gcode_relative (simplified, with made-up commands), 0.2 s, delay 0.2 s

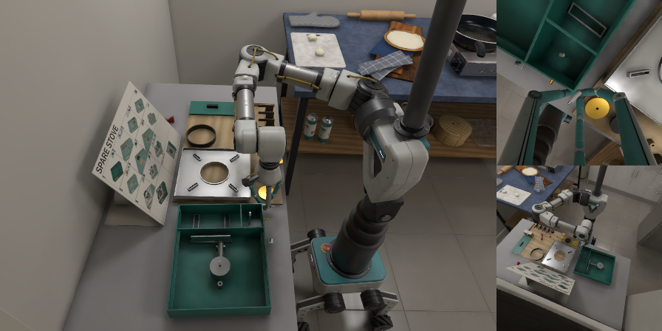R 407 -6 39, -1 0 -100, 0 -100 0, 10, tips 0 -13 199, 9 7 200, -8 6 198. Base. Camera 552 634 963, -9 -66 -75, -100 9 4

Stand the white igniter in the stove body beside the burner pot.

G91 G1 X-4.8 Y4.1 Z2.5 A0.0 B0.0 C-3.0 S0.5
